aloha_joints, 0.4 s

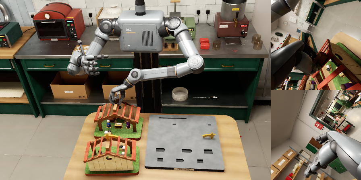R joints 27 31 0 99 -84 35 -137, 614 -106 603, 12 98 17, 98 -15 13, 96, tips 17 -13 122, 29 106 123, 6 107 125, -18 107 121. L joints 54 40 -86 118 17 -39 18, 443 -115 197, 44 -10 -89, -2 99 -13, 12, tips 16 -32 123, 25 -60 125, 6 -61 124, -13 -42 57. Torso joints 870. Base. Camera 1660 284 1251, -78 -18 -60, -17 98 -7
[0.945, 0.704, -1.509, 2.064, 0.293, -0.677, 0.315, 0.13, 0.016, -0.032, 0.123, 0.025, -0.060, 0.125, 0.006, -0.061, 0.124, -0.013, -0.042, 0.057, 0.473, 0.538, 0.000, 1.733, -1.473, 0.611, -2.399, 1.00, 0.017, -0.013, 0.122, 0.029, 0.106, 0.123, 0.006, 0.107, 0.125, -0.018, 0.107, 0.121, 0.870, 0.000, 0.000, 0.000]

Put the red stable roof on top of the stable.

[0.942, 0.703, -1.509, 2.064, 0.288, -0.677, 0.315, 0.14, 0.016, -0.031, 0.123, 0.025, -0.061, 0.125, 0.006, -0.062, 0.124, -0.013, -0.042, 0.057, 0.473, 0.538, 0.000, 1.733, -1.473, 0.611, -2.400, 1.00, 0.017, -0.013, 0.122, 0.029, 0.106, 0.124, 0.006, 0.107, 0.125, -0.018, 0.107, 0.121, 0.870, 0.000, 0.000, 0.000]
